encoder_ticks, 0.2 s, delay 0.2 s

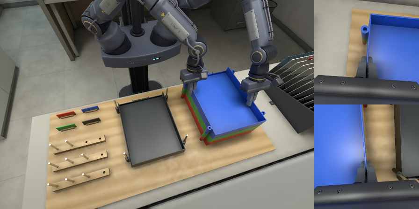R joints -47 61 -4 80 -30 46 64, 470 153 125, 26 0 -97, 1 -100 0, 3. L joints 19 39 -2 84 -16 27 -12, 599 391 124, 42 0 -91, 1 -100 0, 3. Torso joints 587. Base. Camera 861 -148 749, -50 17 -85, 28 96 3
1511,2745,2002,2957,1709,2571,2781,3,2268,2490,2027,3007,1866,2356,1908,3,587,0,0,2048

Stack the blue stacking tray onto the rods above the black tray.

1521,2685,2005,2991,1712,2592,2758,0,2222,2452,2013,3021,1860,2388,1941,0,587,0,0,2048
